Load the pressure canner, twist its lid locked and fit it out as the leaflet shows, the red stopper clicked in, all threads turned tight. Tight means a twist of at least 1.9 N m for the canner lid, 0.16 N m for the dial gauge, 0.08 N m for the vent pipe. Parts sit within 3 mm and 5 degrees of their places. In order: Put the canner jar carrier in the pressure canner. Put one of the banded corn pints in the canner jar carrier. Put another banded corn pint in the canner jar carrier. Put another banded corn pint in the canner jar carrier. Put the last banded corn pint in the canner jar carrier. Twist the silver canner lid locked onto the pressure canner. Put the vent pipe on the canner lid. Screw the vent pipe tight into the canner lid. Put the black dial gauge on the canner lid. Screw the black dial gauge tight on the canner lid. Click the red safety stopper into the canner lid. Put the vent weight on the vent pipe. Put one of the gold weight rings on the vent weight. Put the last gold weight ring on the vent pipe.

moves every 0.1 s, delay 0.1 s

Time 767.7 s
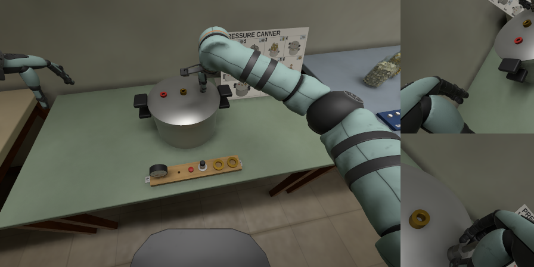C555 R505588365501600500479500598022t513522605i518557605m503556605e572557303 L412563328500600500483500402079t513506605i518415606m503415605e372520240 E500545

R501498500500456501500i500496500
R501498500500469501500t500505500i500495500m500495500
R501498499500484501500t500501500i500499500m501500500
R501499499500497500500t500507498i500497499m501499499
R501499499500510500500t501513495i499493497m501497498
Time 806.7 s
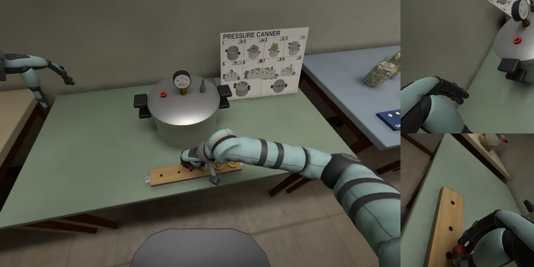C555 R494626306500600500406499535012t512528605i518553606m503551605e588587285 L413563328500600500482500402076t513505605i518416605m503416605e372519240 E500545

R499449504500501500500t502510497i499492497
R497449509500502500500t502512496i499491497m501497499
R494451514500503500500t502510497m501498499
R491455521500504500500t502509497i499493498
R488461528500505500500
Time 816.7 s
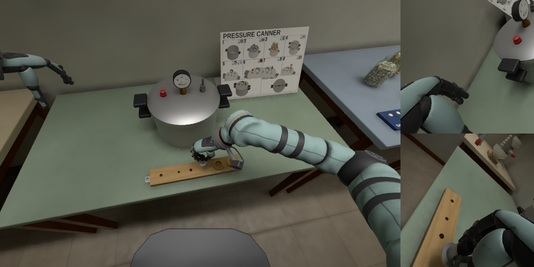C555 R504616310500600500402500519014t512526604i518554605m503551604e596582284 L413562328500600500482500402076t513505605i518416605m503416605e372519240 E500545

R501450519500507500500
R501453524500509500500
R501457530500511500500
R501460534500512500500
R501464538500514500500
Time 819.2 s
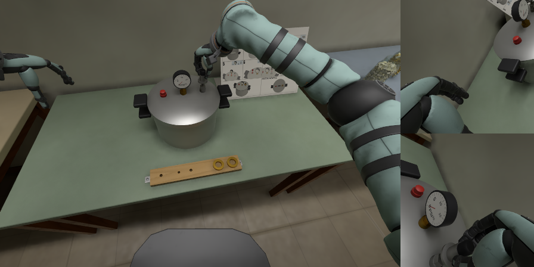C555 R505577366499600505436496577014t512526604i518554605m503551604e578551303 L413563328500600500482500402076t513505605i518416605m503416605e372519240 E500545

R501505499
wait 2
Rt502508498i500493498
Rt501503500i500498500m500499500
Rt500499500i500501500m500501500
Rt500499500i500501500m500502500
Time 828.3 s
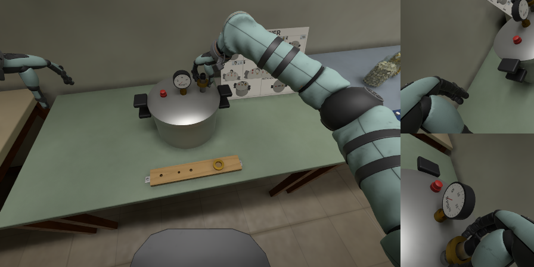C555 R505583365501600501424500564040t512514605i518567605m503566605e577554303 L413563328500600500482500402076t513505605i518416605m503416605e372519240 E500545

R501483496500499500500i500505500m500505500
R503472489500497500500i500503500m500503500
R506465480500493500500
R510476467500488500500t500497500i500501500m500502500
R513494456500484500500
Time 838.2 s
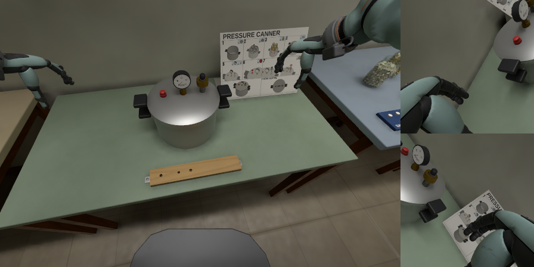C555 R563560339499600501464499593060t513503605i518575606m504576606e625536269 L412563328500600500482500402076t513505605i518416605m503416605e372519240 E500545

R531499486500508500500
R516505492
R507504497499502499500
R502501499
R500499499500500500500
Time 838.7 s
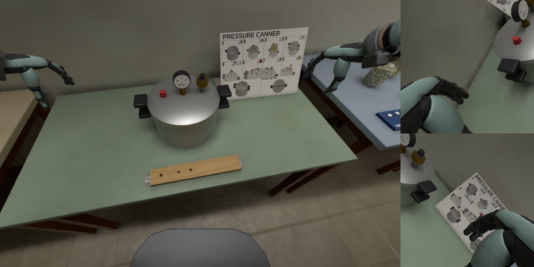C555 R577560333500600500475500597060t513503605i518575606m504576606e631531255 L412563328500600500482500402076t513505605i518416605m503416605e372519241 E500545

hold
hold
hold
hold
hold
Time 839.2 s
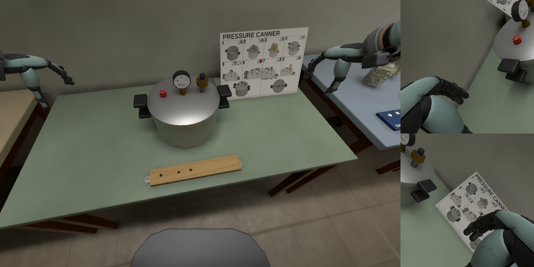C555 R577560333500600500475500597060t513503605i518575606m504576606e631531255 L412563328500600500482500402076t513505605i518416605m503416605e372519241 E500545

hold
hold
hold
hold
hold
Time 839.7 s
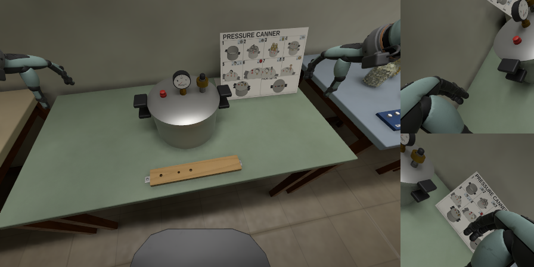C555 R577560333500600500475500597060t513503605i518575606m504576606e631531255 L412563328500600500482500402076t513505605i518416605m503416605e372519240 E500545

hold
hold
hold
hold
hold
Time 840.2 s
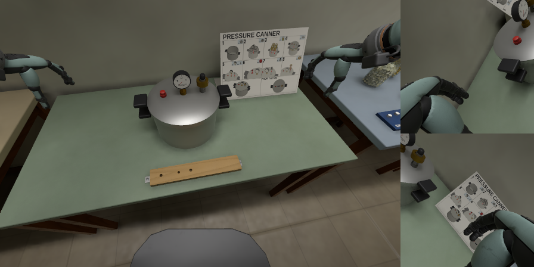C555 R577560333500600500475500597060t513503605i518575606m504576606e631531255 L412563328500600500482500402076t513505605i518416605m503416605e372519241 E500545

done
